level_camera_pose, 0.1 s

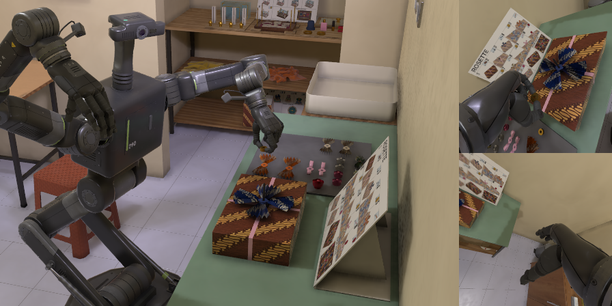R -291 495 1118, 0 100 0, 87 0 -49, 96, tips 15 -12 123, 21 106 124, 4 106 125, -13 107 122, -28 104 102. L 117 793 1587, 0 100 0, -60 0 80, 8, tips 18 -31 106, 18 -62 108, 7 -45 62, -10 -43 56, -22 -42 51. Base. Camera 977, 1 45 89, 100 -1 0
R427624529500600500587500451096t500500500i500500500m500500500r500500500l500500500 L529698647500600500440500580008t500500500i500500500m500500500r500500500l500500500 B500500500

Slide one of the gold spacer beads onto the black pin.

L529696633500600500443500582000t501497498i500505498r500499500l501501500
